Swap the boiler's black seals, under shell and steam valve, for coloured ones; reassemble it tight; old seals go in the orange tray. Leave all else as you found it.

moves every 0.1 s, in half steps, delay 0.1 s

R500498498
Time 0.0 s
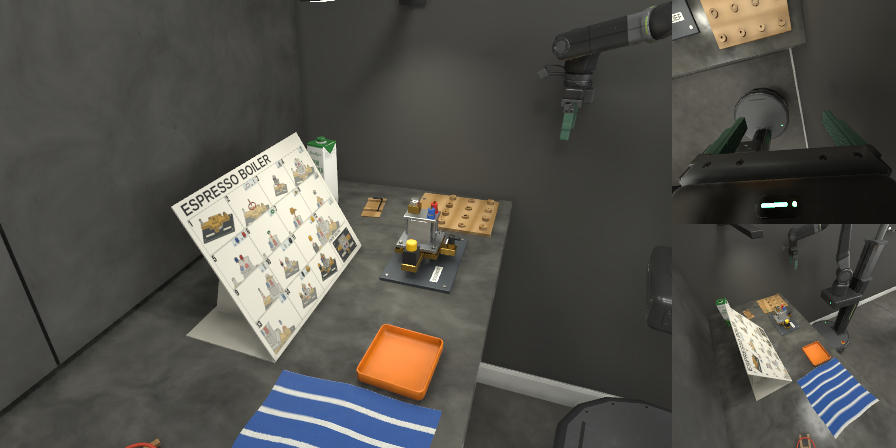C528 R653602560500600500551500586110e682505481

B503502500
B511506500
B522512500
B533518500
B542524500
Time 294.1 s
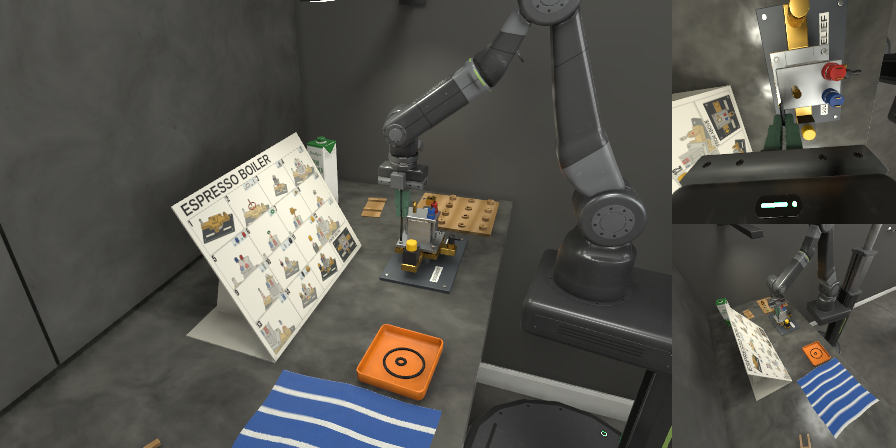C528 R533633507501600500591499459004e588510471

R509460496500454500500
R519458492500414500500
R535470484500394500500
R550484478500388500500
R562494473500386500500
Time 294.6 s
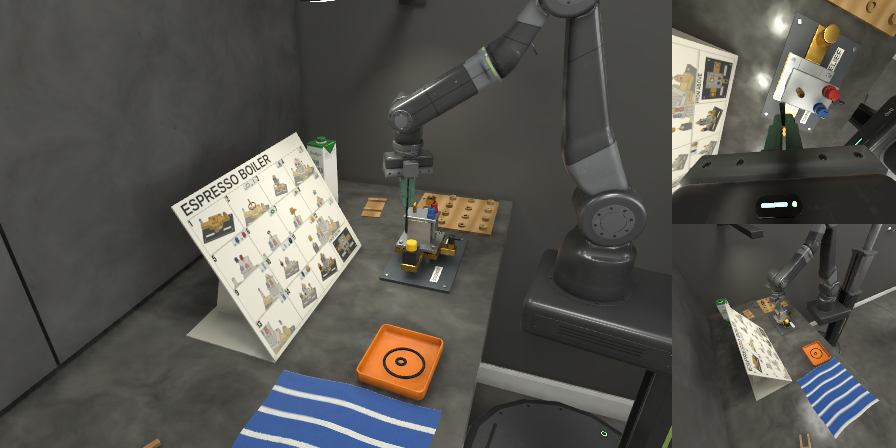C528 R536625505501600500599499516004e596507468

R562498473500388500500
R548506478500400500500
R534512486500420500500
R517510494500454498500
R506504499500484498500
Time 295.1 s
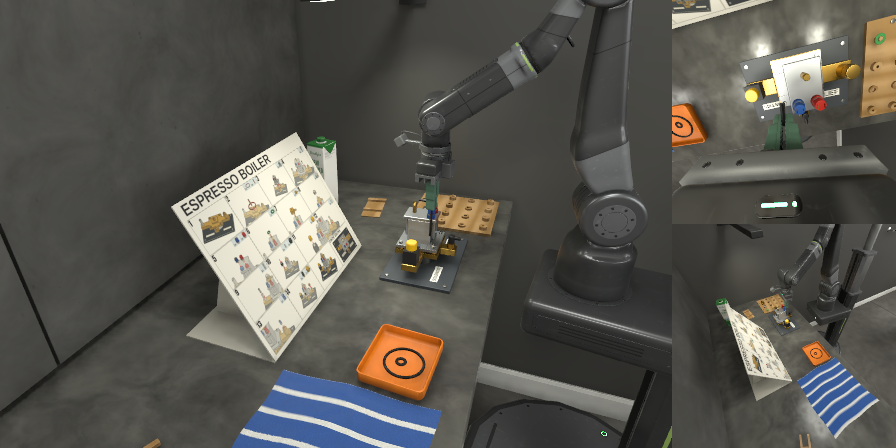C528 R549626499500600501546499589004e607504464

hold
hold
R502500500500500502500
hold
hold
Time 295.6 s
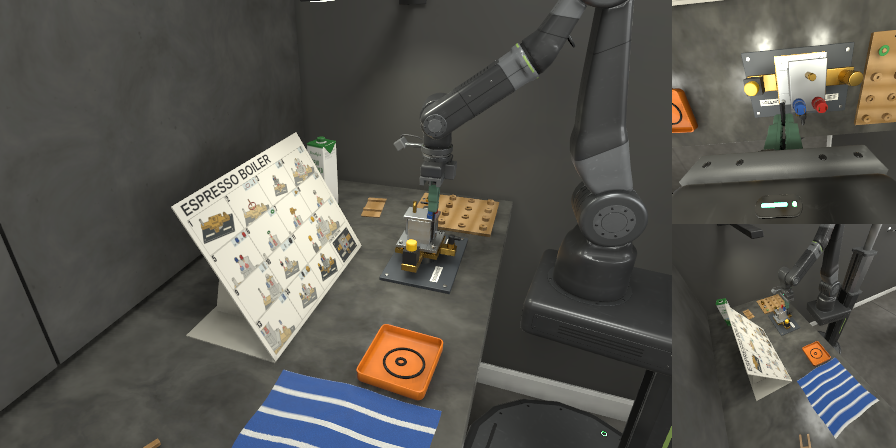C528 R550627499500600501540499592004e608504464

hold
R504500499500462500500
R505500497500424500500
R505502497500402500500
R505502497500396500500
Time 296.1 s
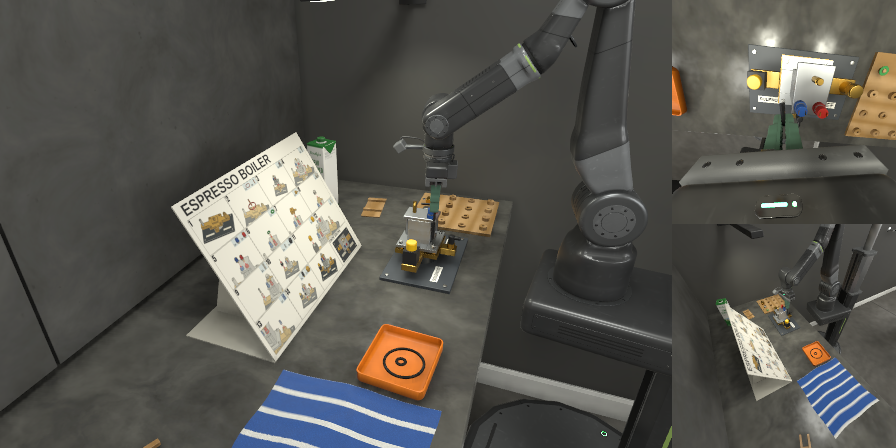C528 R551627499500600501514499599004e608504464

R506504499500394500500
R504504499500392500500
R503506497500392500500
R501506498500392502500
R502508500500394502500
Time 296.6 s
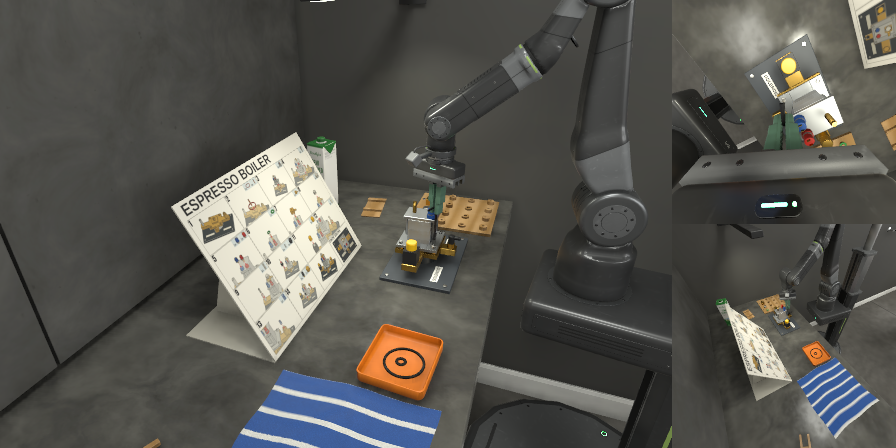C528 R552628498499600500425499567004e608504464

R502508500500400500500
R502512500500422500500
R500514500500448500500
R502512500500474500500
R500508500
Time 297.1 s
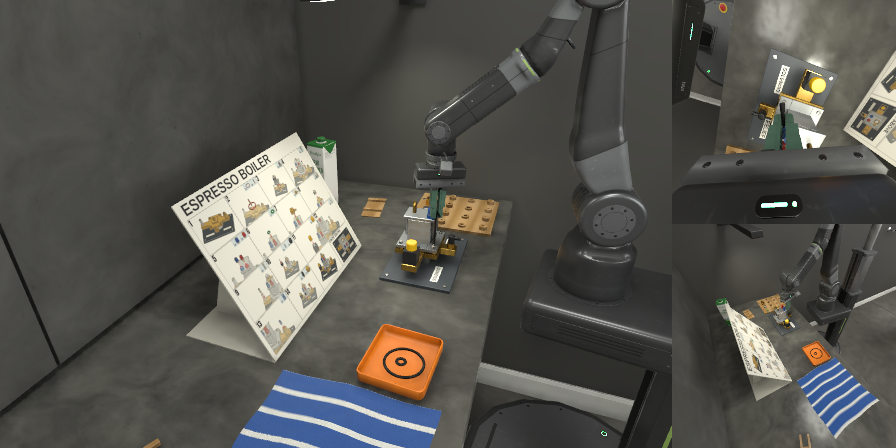C528 R552631498499600499400499495004e605504465

R500506500
R502506500
hold
hold
hold
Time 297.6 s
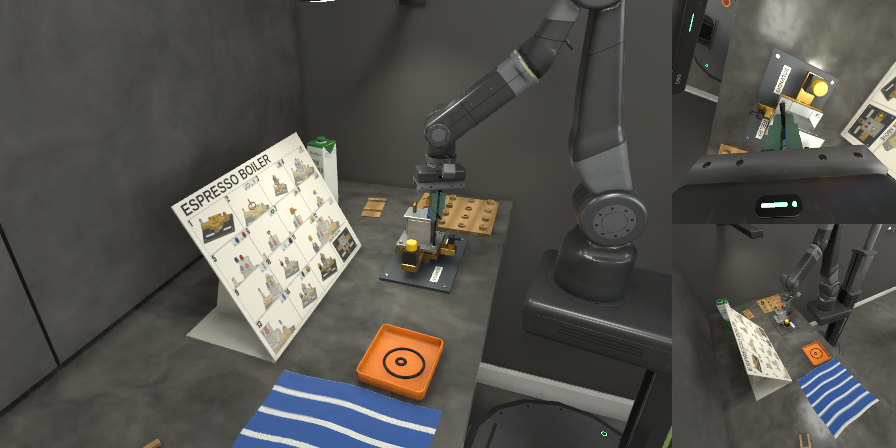C528 R552632498499600499400499491004e604504466

R500500500
R500494500500498500500
R500492500500480500500
R502496500500466500500
R502502500500474500500
R502506500
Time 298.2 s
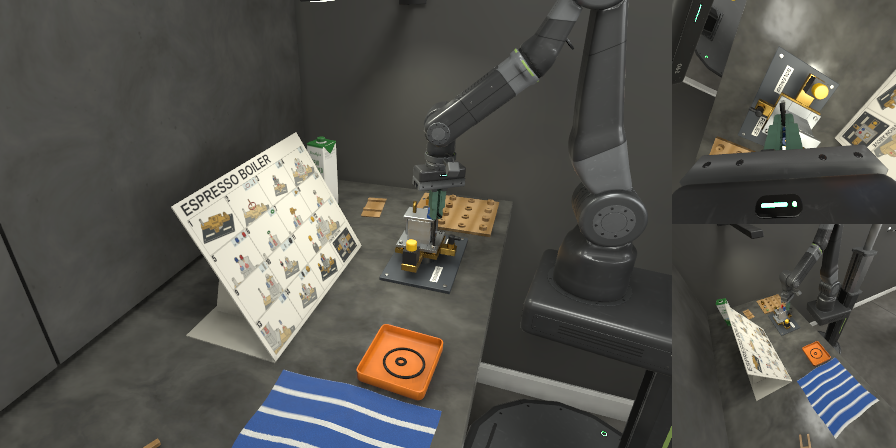C528 R552631498499600499402499478004e605504465

R502506500
R500506500
hold
hold
hold
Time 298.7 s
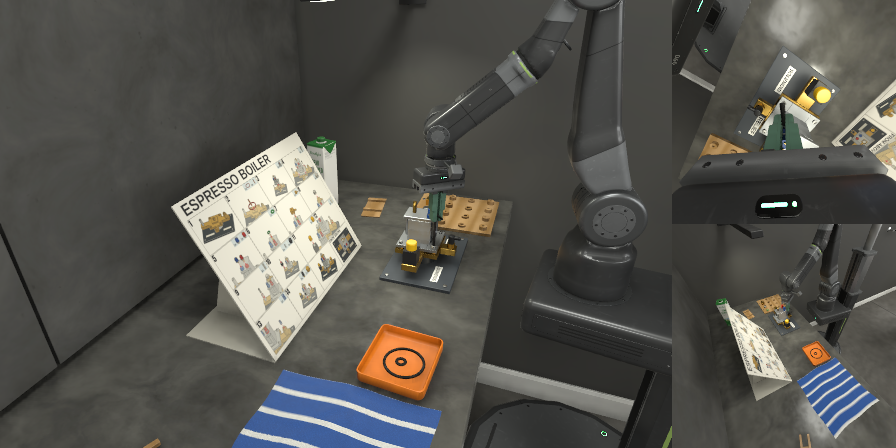C528 R552633498499600499403499474004e604505466

R500500500500544500500
R500500500500588500500
R500500500500606500500
R500500500500608502500
R500500502500608500500
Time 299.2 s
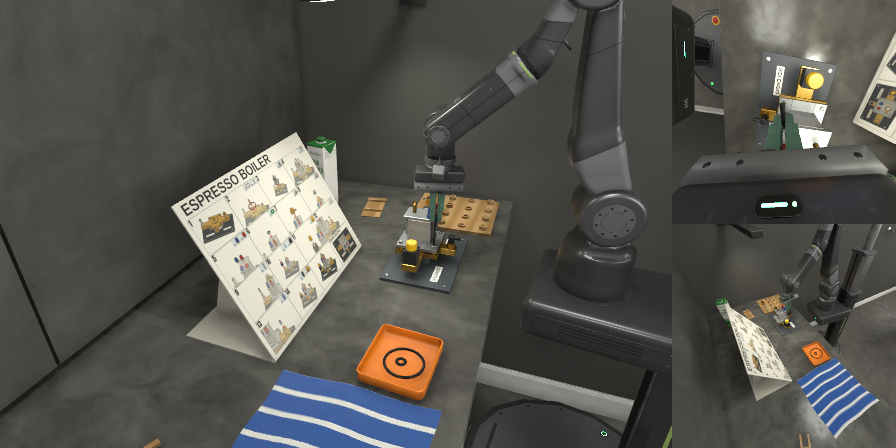C528 R552633498499600500403499525004e604505466

R500500502500608500500
R500500502500608500500
R500500502502608500500
R500500502500608500500
R502500501500610500500
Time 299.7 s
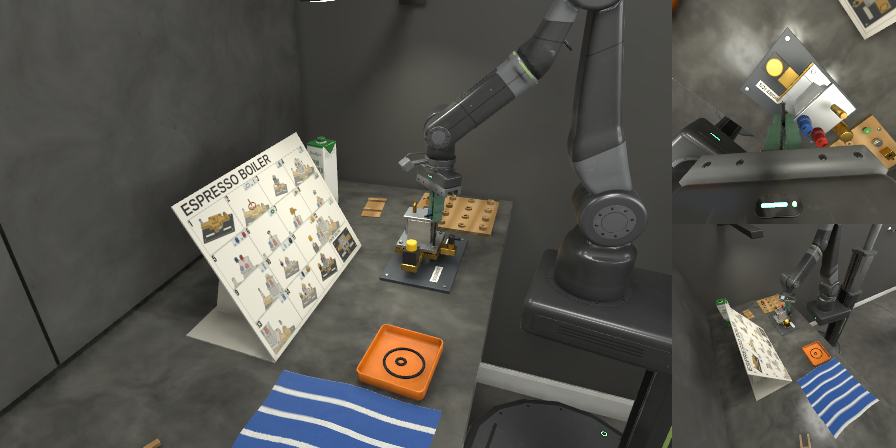C528 R551633498499600501468499595004e604505466

R502500501500610500500
R502500501502608500500
R502500501500608498500
R502500501500600498500
R502494501500564500500
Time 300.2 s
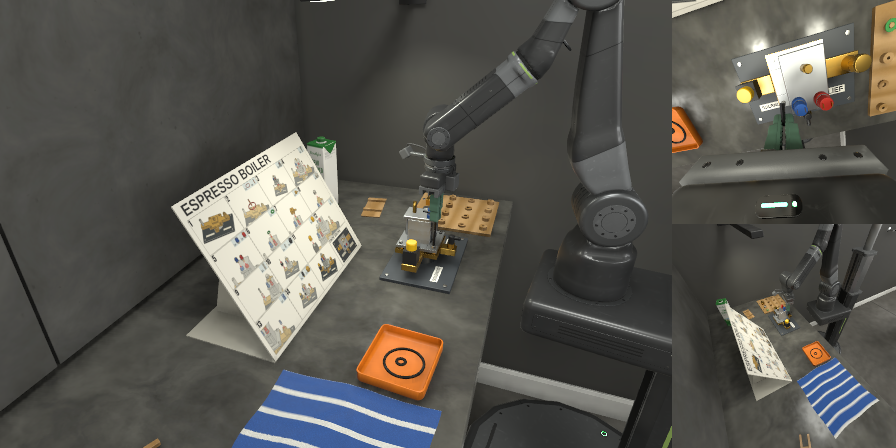C528 R551633498500600501570499572004e603505466

R502488500502518500500
R502488500502460500500
R500494500500414500500
R500498500500394500500
R500498500500390500500
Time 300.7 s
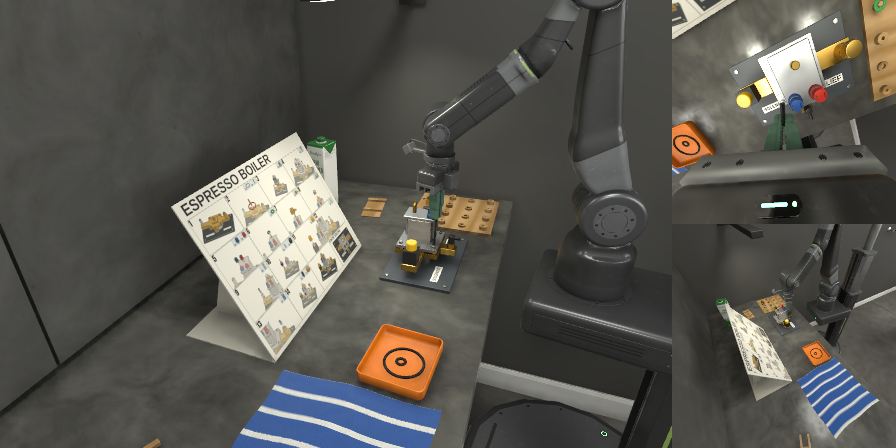C528 R552631498500600501560499580004e605504465

R501500498500390500500
R501500498500392500500
R501500498500392500500
R500498500500390500500
R502498500500390502500
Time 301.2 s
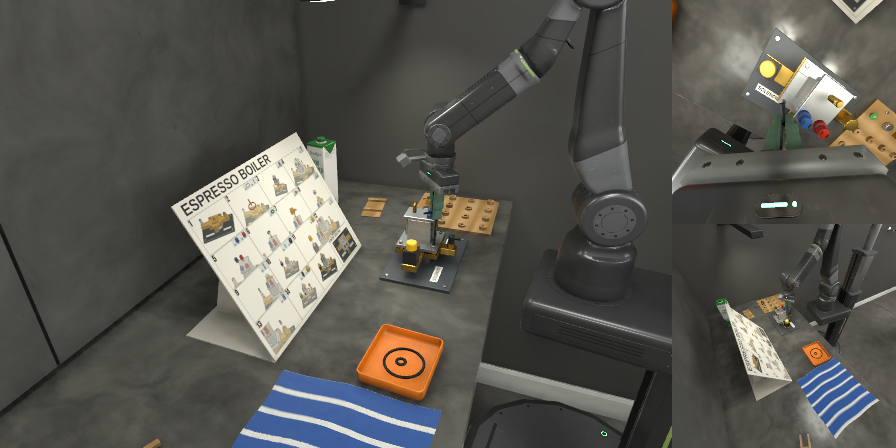C528 R551631498499600501465499594004e605504465

R502498500500390502500
R502500500500390500500
R502500500500392500500
R502500500500392500500
R502498500500390500500
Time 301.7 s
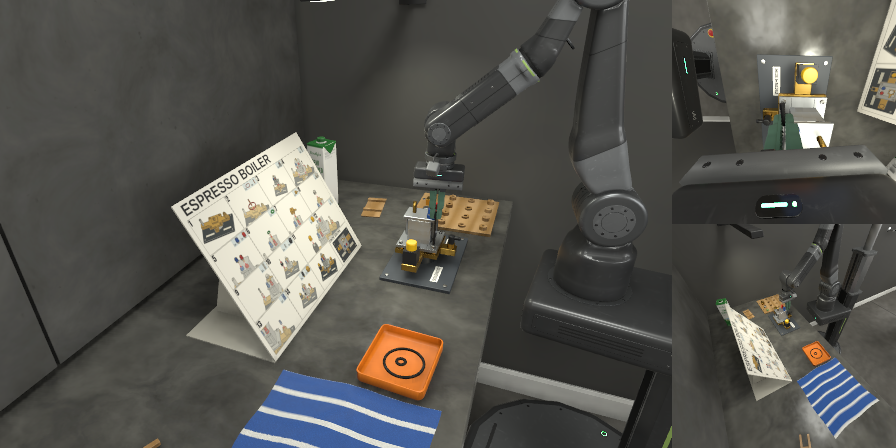C528 R552631498499600500402499520004e605504465

R502500500500390500500
R502502500500398500500
R502504500500436500500
R500506500500476500500
R500508500
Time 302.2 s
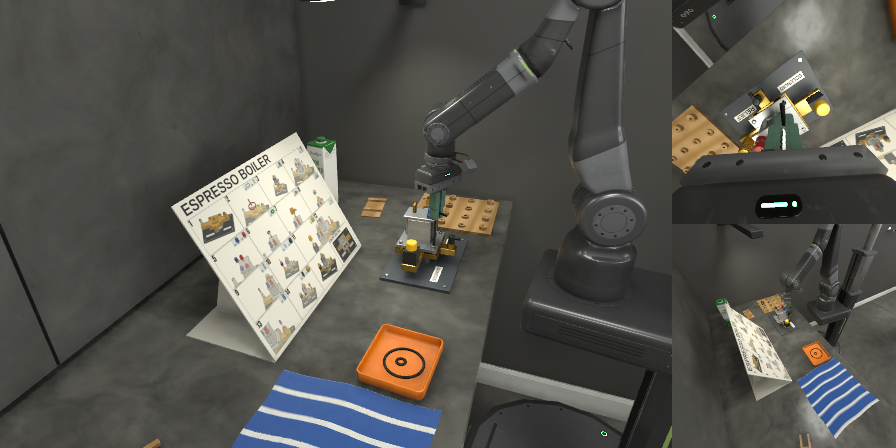C528 R552632498500600499422499438004e605504466

R502506500
hold
R502500500
R502500500500498500500
hold
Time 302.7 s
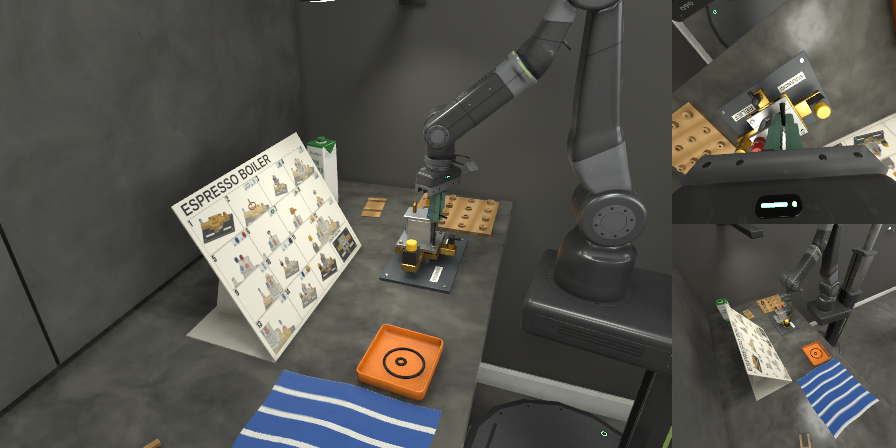C528 R552633498499600499423499436004e604505466

hold
R500500500500546500500
R500500500500590500500
R500500500500608500500
R500500500500608500500
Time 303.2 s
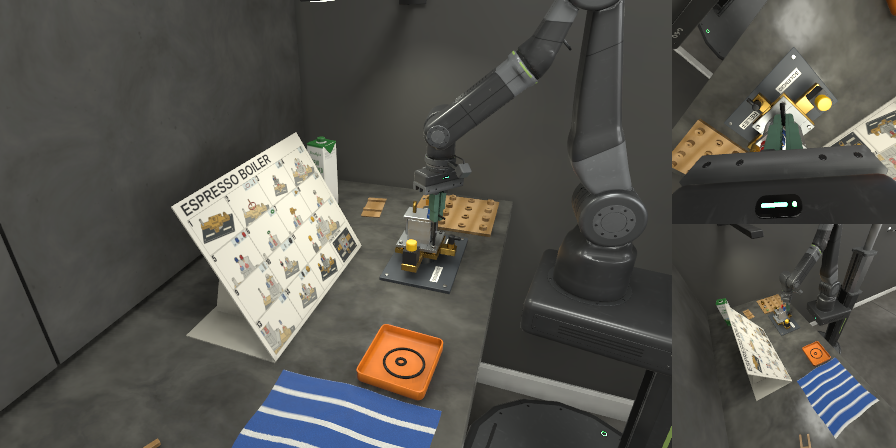C528 R552633498499600499407499463004e604505466

R500500500500610500500
R500500500500610500500
R500500500500610500500
R500500502500610500500
R500500502500610500500
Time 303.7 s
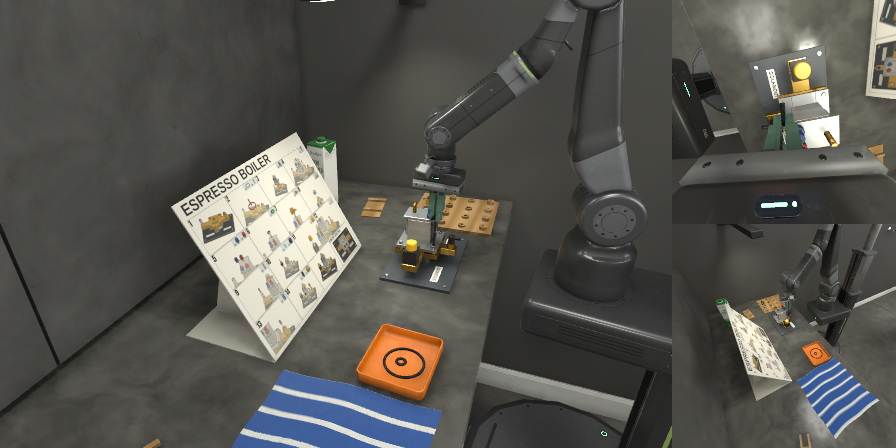C528 R552633498499600500419499559004e604505466

R500500502500610500500
R500500502500608500500
R500500502500608500500
R502500501500610500500
R502500501502610500500
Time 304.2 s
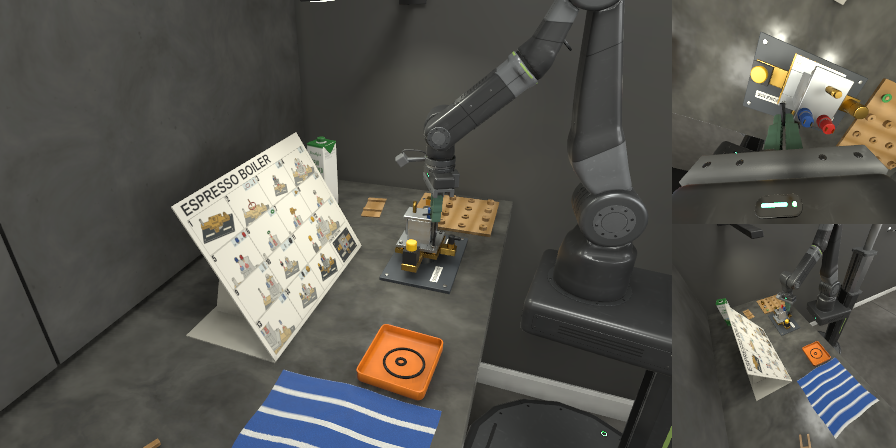C528 R551633498499600501506499600004e604505466

R502500501501610498500
R502500501500602498500
R502494501500564500500
R502488501500516500500
R502488500500460500500
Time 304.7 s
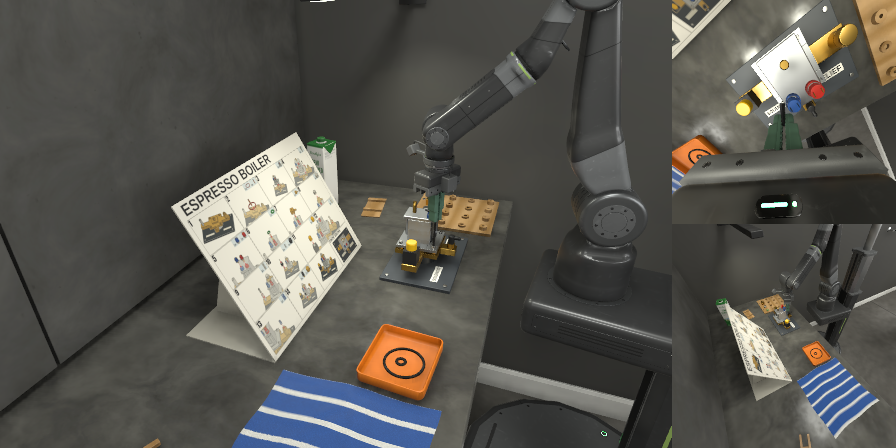C528 R551633498501600501581499559004e603505466

R502494500502416500500
R500498498500394500500
R500498498500390500500
R500500500500392500500
R502500500500392500500
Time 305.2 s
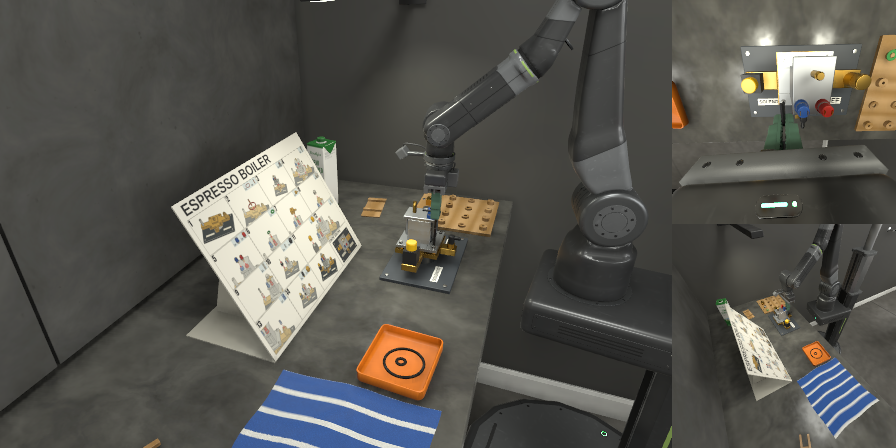C528 R551631498500600501524499597004e605504465

R502500500500390500500
R502498500500390502500
R501498498500390500500
R501498498500392500500
R500500500500392500500
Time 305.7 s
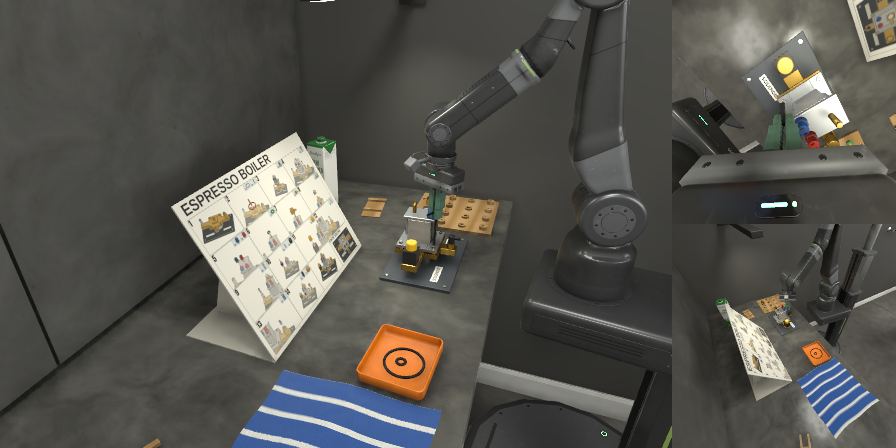C528 R552631498499600500431499572004e605504465

R502500500500390500500
R502500500500390500500
R502498500500390500500
R502500500500390500500
R502502500500398500500
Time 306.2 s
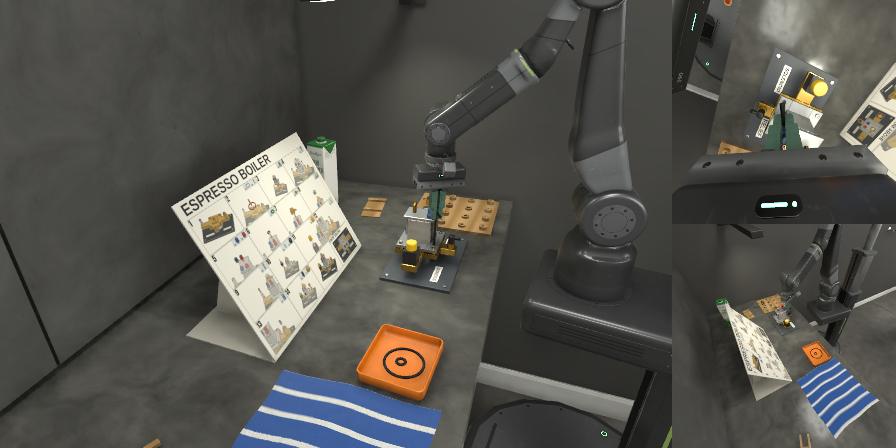C528 R552631498499600499402499480004e605504465

R502504500500436500500
R500506502500476502500
R502508500
R502506500
hold
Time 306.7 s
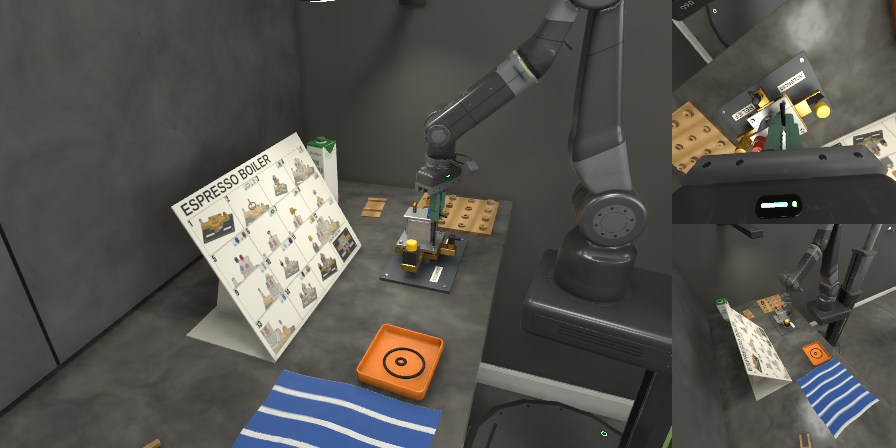C528 R552633498499600499423499436004e604505466

R500500500498500499500
hold
R502500500500500500500
hold
hold
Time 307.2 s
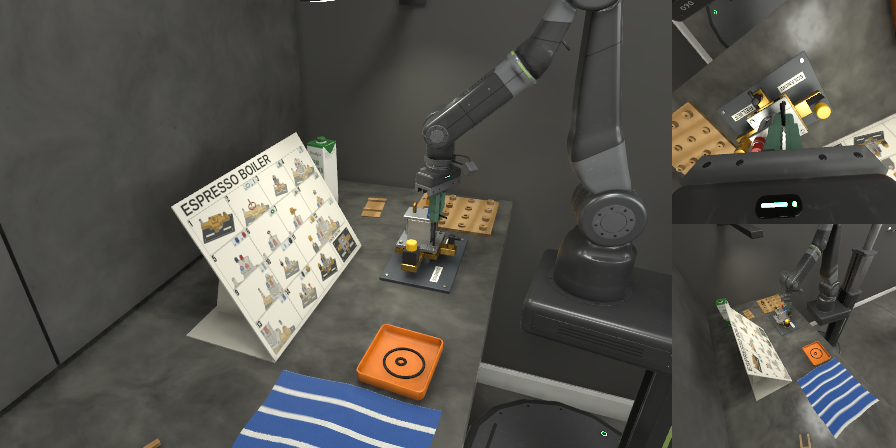C528 R552633498499600499423499436004e604505466

R500500500500544500500
R500500500500590500500
R500500500500608500500
R500500500500608500500
R500500500500608500500
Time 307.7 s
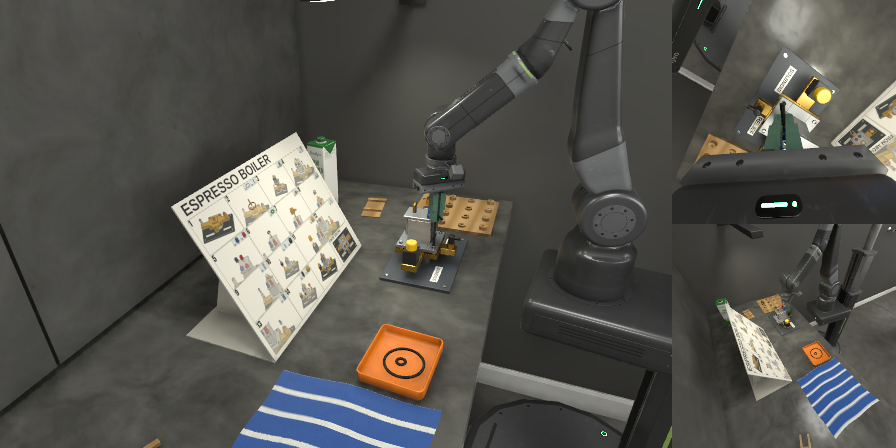C528 R552633498499600499402499482004e604505466

R500500500500610500500
R500500500500610500500
R500500502500610500500
R500500502500610500500
R500500502500610500500
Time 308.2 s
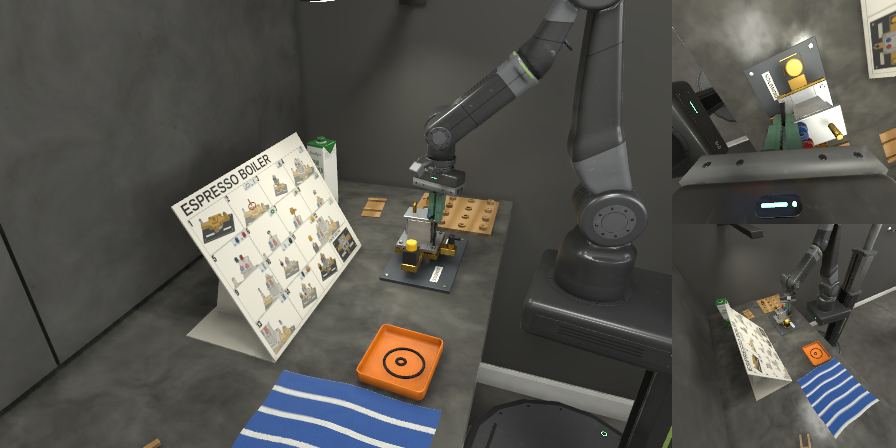C528 R552633498499600500432499574004e604505466

R500500502500610500500
R500500502500610500500
R500500502502610500500
R502500501502608500500
R502500501500608500500
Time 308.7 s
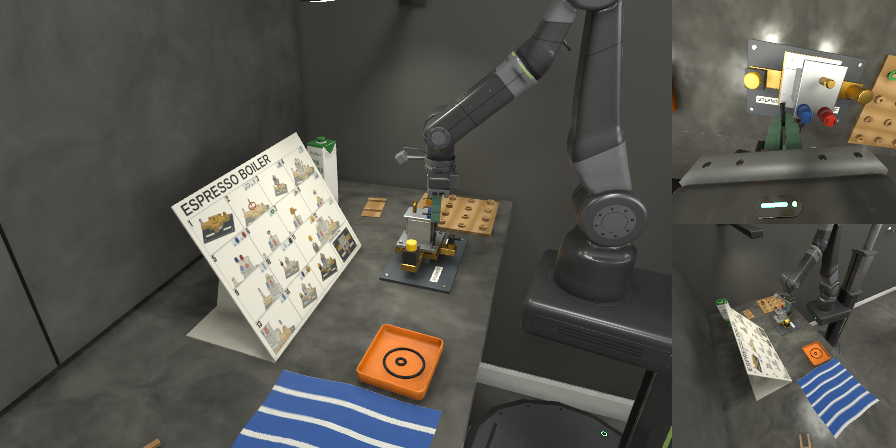C528 R551633498500600501527499596004e603505466

R502500501500602500500
R502494501500566500500
R502488501502518500500
R502488500502460500500
R500494500500414500500
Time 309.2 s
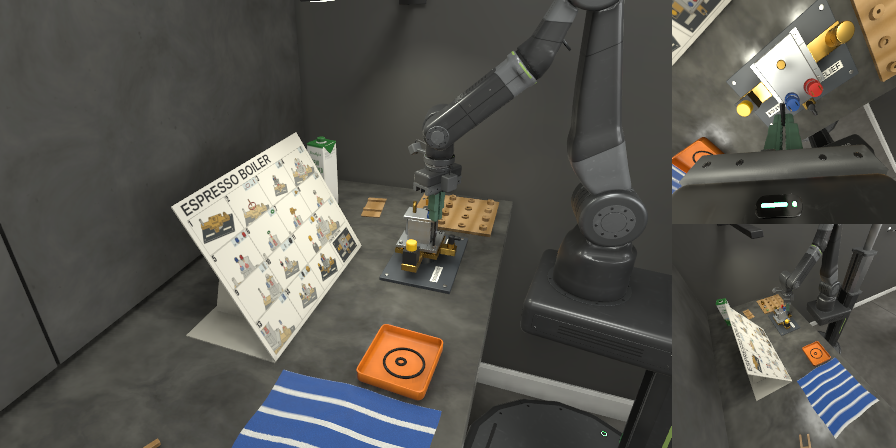C528 R552632498500600501581499558004e604505465

R500498500500394500500
R500500500500390500500
R501500498500390500500
R501498498500392500500
R501498498500392500500
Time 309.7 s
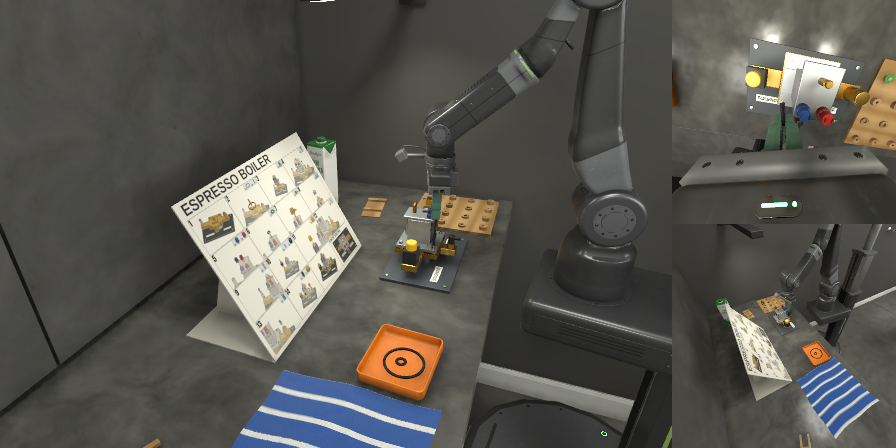C528 R551632498500600501504499600004e605504465

R502500500500390500500
R500500500500390500500
R502500500500390500500
R502498500500390500500
R502498500500392502500
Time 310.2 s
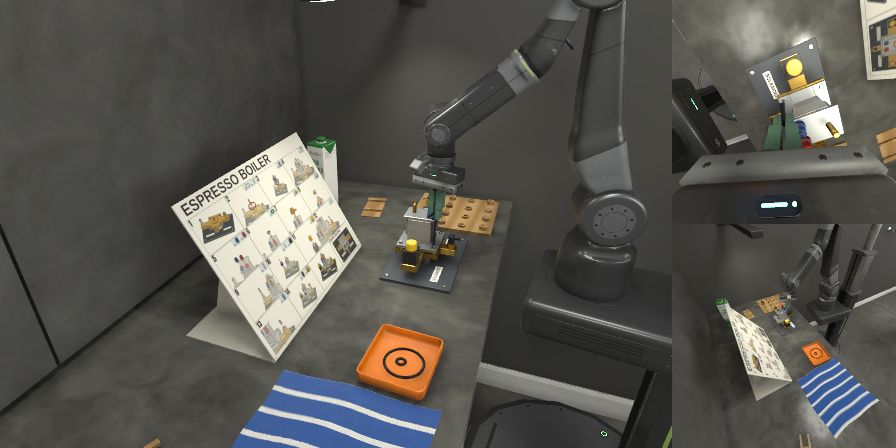C528 R551631498499600500418499557004e605504465

R502498500500392502500
R502500500500390500500
R502500500500390500500
R502502500500398500500
R502504500500434500500
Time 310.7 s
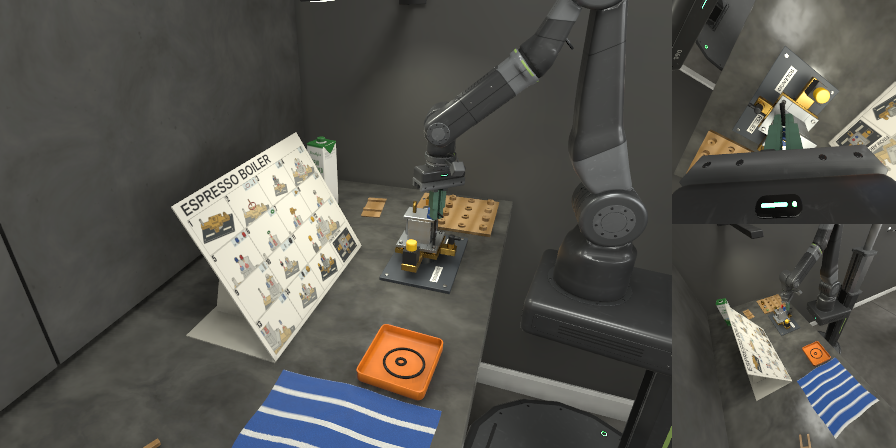C528 R552631498499600499408499461004e605504465

R500506500
R500508500
R502506500
R502504500
hold
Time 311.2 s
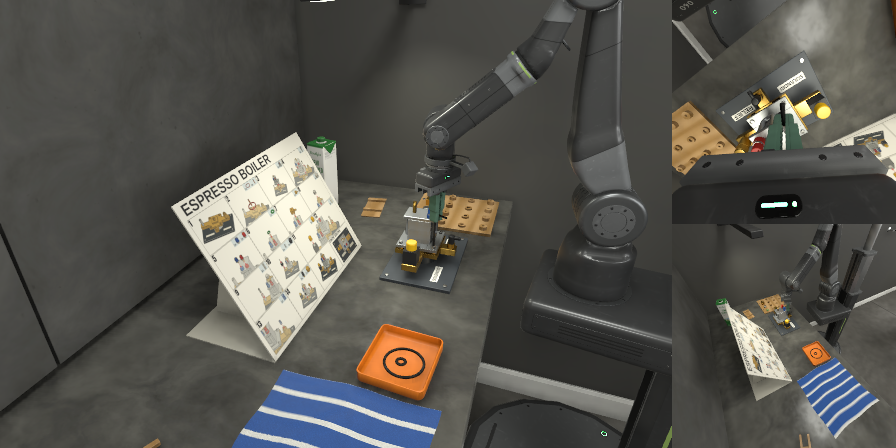C528 R552633498499600499423499436004e603505466

hold
R502500500500544500500
R500500500500588500500
R500500500500608500500
R500500500500610500500
